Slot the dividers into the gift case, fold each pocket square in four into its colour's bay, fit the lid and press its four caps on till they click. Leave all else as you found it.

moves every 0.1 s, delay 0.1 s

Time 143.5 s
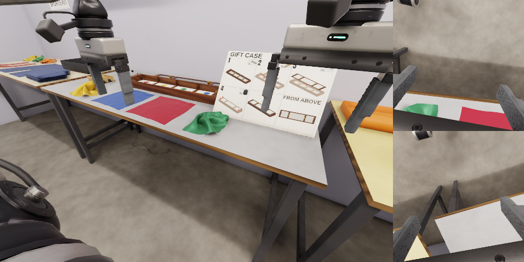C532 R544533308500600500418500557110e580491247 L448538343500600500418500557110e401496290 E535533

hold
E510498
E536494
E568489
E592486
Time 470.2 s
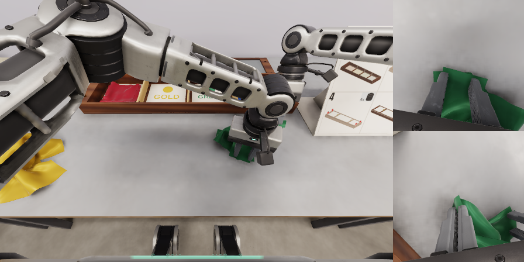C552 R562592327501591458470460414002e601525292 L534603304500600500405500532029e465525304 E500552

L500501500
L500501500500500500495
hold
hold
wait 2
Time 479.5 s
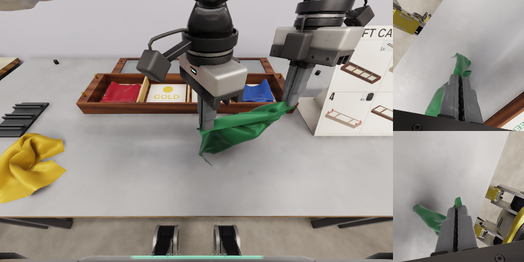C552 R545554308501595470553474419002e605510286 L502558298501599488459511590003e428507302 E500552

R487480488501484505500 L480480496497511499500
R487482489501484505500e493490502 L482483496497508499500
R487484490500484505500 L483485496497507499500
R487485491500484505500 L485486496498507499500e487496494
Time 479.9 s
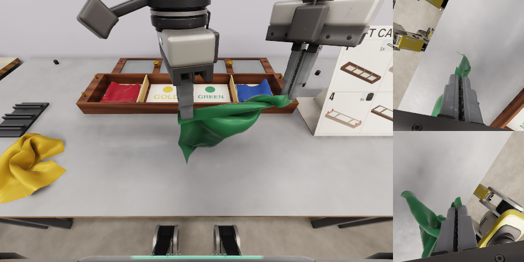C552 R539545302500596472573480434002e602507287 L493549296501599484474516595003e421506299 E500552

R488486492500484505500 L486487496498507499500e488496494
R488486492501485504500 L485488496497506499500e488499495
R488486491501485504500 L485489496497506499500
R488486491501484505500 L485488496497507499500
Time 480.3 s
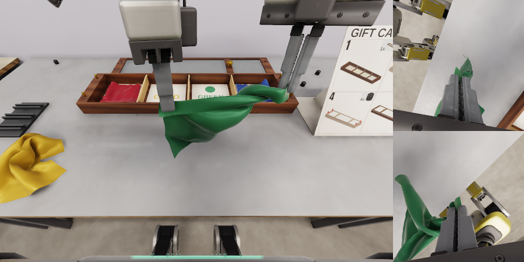C552 R534539299501596472587486453002e598504289 L487544294501598480484520597003e415506297 E500552

R488487492500484505500 L486488496497507499500
R488487492500484505500 L486488497497507499500
R488487492501484505500 L485488497497507499500
R489487492501485504500e490493503 L486489497498506499500e490495492
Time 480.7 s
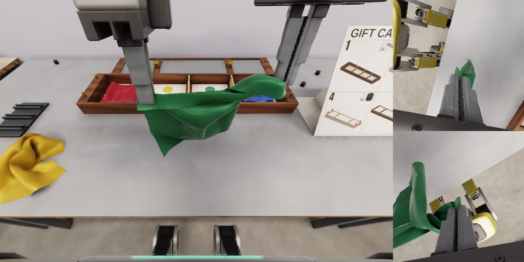C552 R528533295500596473597493476002e594503291 L480539292501597476495524597003e411506295 E500552

R493492495500491502500e494494501 L492493498e493493493
L497497499499501500500
L500500500
hold
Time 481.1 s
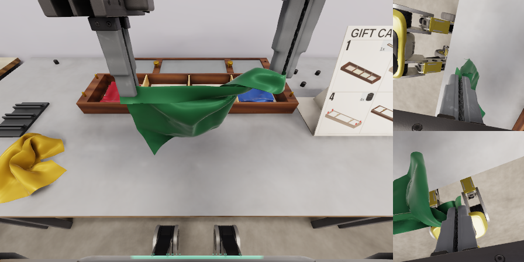C552 R526530293500596474599496487002e592501292 L477536291500597474499526597003e409504293 E500552

hold
hold
hold
hold
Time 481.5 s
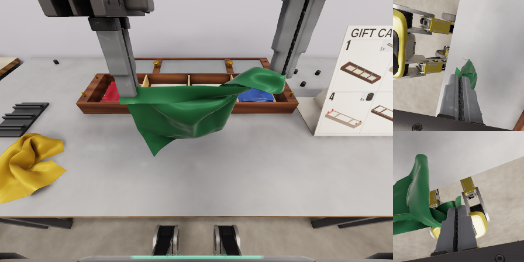C552 R526530293500596474599496487002e592501292 L477536291500597474499526597003e409504293 E500552

hold
hold
hold
hold
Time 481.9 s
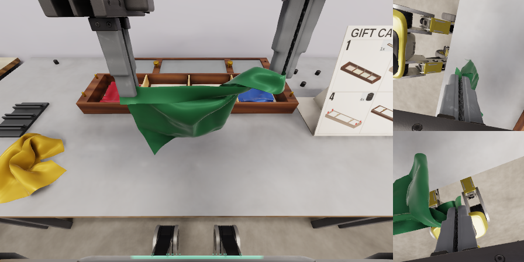C552 R526530293500596474599496487002e592501292 L477536291500597474499526597003e409504293 E500552

hold
hold
R500500500500517496500
R500500500500534491500
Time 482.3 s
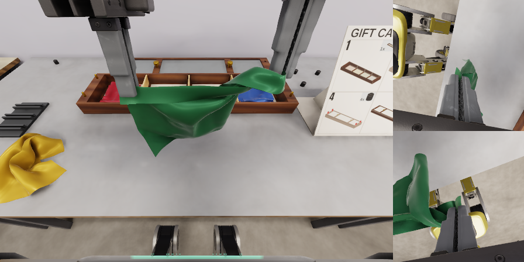C552 R526530293500596474599495484002e592500291 L477536291500597474499526597003e409504293 E500552

R500500500500540489500e502485490
R500500500500541489500
R500499500500541489500
R500500500500541489500e500485490
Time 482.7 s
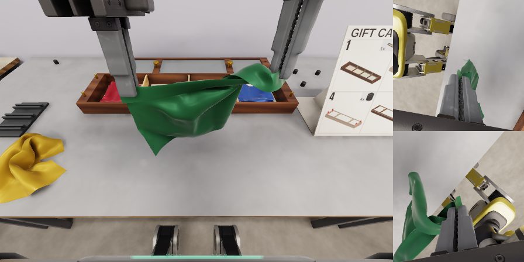C552 R526530293500596474569481431002e593494287 L477536291500597474499526597003e409504293 E500552

R500500500500541489500
R501500500500541488500
R501500500500541488500e498486489
R500500500500540489500
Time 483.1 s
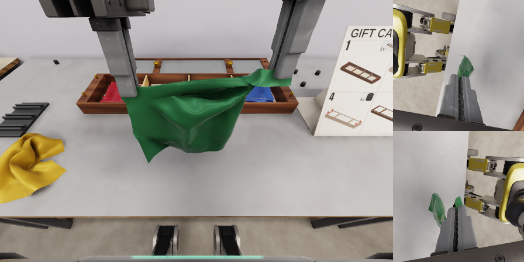C552 R526530293500596474512474404002e593488282 L477536291500597474499526597003e409504293 E500552

R500499500500540489500
R501500500500541489500e497485488
R501500500500541489500
R501500500500541489500
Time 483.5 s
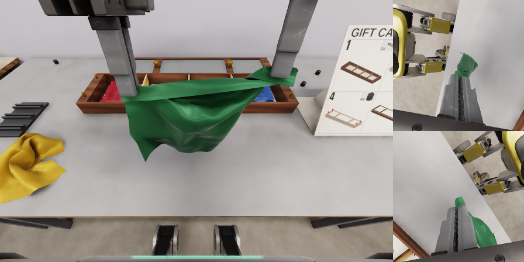C552 R526530293500597474450477417002e592482278 L477536291500597474499526597003e409504293 E500552

R500500500500541489500e494485488
R500500500500541489500
R500499499500540489500e495491492
R500500500500538490500e498498498
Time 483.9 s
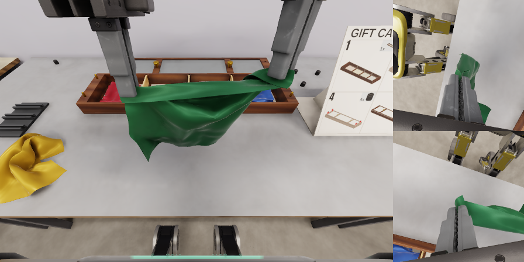C552 R526530293500597474408490463002e590477273 L477536291500597474499526597003e409504293 E500552

R500500501500524494500
hold
hold
R500500500500500500500
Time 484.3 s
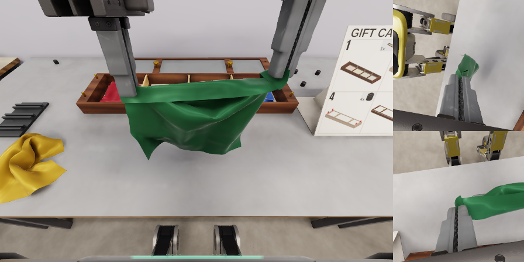C552 R526530293500597474400497491002e589477273 L477536291500597474499526597003e409504293 E500552

hold
hold
hold
hold
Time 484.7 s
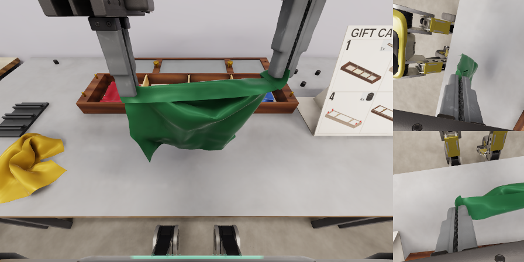C552 R526530293500597474400497491002e589477273 L477536291500597474499526597003e409504293 E500552

hold
hold
hold
hold
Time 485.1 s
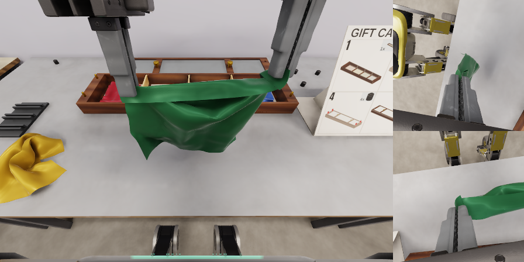C552 R526530293500597474400497491002e589477273 L477536291500597474499526597003e409504293 E500552

hold
hold
hold
hold
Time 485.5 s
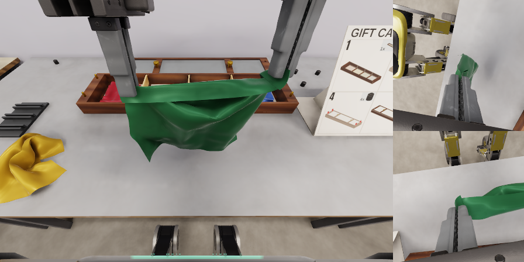C552 R526530293500597474400497491002e589477273 L477536291500597474499526597003e409504293 E500552

hold
hold
hold
hold
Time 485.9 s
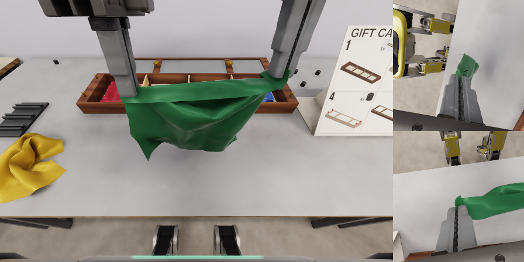C552 R526530293500597474400497491002e589477273 L477536291500597474499526597003e409504293 E500552

hold
hold
hold
hold
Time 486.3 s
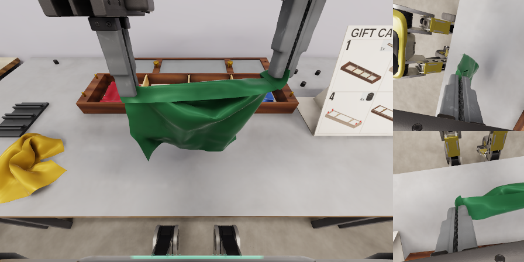C552 R526530293500597474400497491002e589477273 L477536291500597474499526597003e409504293 E500552

hold
hold
hold
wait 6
R500503513503500500500 L500503514504500500500e500497499
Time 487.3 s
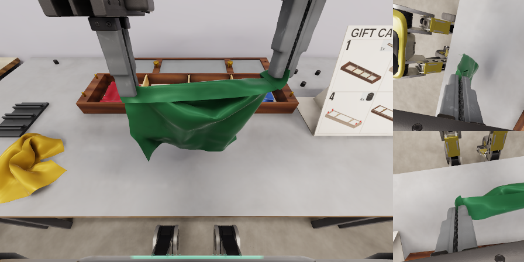C552 R526530293500597474400497491002e589477273 L477536291500597474499526597003e409504293 E500552

R500505526506500500500 L500505527507500500500e501492497
R500506531507500500500 L500506532507500500500e501494498
R500506531508500500500 L500506532508500500500e503499501
R500506531508500500500 L500506532508500500500e504502503
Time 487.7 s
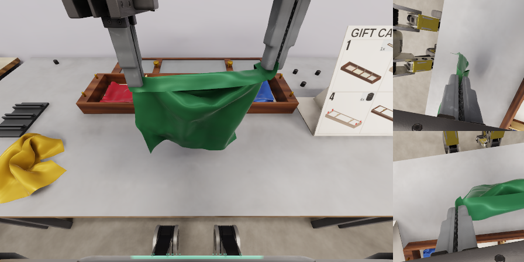C552 R526532304500598482400498490002e587478276 L477538303500598482499518598003e410502293 E500552

R500506531508501500500 L500506532508500500500e504502503
R500506531508501500500 L501506532508500500500
R500506531508500500500 L501506532508500500500
R501507530508500500500 L500506531508500500500
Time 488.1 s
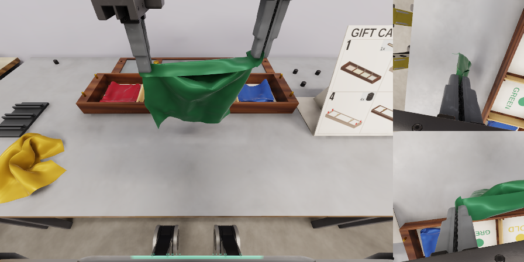C552 R526535317500600494400499491002e584479280 L477541317500600494499506600003e413504295 E500552

R501507529508500500500 L500506530508500500500
R500507526508500500500 L500507527509500500500
R500508522508500500500 L500509523508500500500
R500510516 L500510516
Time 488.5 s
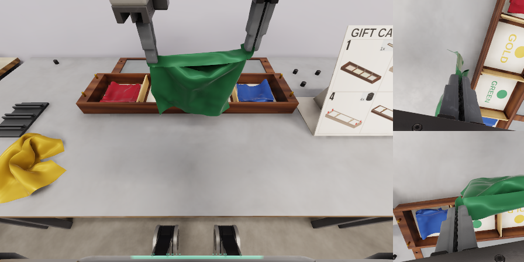C552 R526538330500600506400500491002e583481283 L477544329500600506499494600003e414506296 E500552

R500512511502500500500 L500511511
R500513506e497501504 L500513507501500500500e499503501
R500514501 L500515501e497503500
R500515491 L500515491
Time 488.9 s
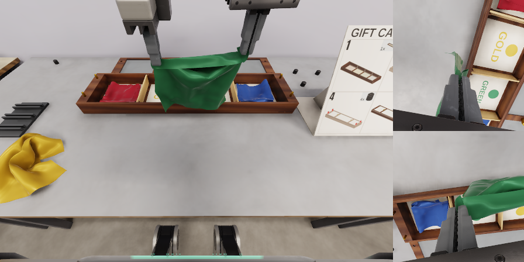C552 R526544334500600509400501491002e582483284 L477549334500600509499491600003e414508297 E500552

R500517482 L500517482
R500518478 L500517478
R500518478 L500518479
R500520479 L500519480
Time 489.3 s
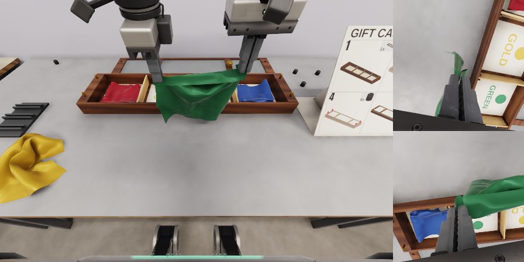C552 R526551326500600509400501491002e586484283 L477557326500600509499491600003e410511296 E500552

R500521479499500500500e503500497 L500519481499500500500
R500522479e502500498 L500519482
R500523480e502501500 L500520483499500500500
R500524480499500500500e501502502 L500521483
